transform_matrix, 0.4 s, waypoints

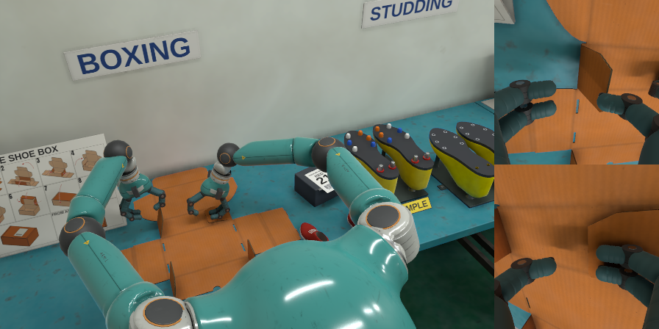R 620 -14 23, 6 44 -90, -13 -89 -44, 38, tips 0 -29 130, 12 27 130, -12 26 130. L 651 146 86, -2 -15 -99, -11 -98 16, 39, tips 0 29 130, 12 -27 131, -12 -28 131. Base. Camera -354 249 949, 74 -32 -59, -44 -90 -6
right matrix: 0.990 -0.127 0.063 0.620 -0.142 -0.887 0.440 -0.014 0.000 -0.444 -0.896 0.023; gripper: 0.038; thumb: 0.000 -0.029 0.130; index: 0.012 0.027 0.130; middle: -0.012 0.026 0.130
left matrix: 0.994 -0.111 -0.017 0.651 -0.112 -0.982 -0.155 0.146 0.001 0.156 -0.988 0.086; gripper: 0.039; thumb: 0.000 0.029 0.130; index: 0.012 -0.027 0.131; middle: -0.012 -0.028 0.131
base: 0.000 0.000 0.000

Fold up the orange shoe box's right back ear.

right matrix: 0.989 -0.132 0.059 0.617 -0.145 -0.903 0.404 -0.029 0.000 -0.408 -0.913 0.047; index: 0.012 0.027 0.131
left matrix: 0.990 -0.136 -0.023 0.591 -0.138 -0.976 -0.169 0.213 0.001 0.171 -0.985 0.082; index: 0.012 -0.028 0.131
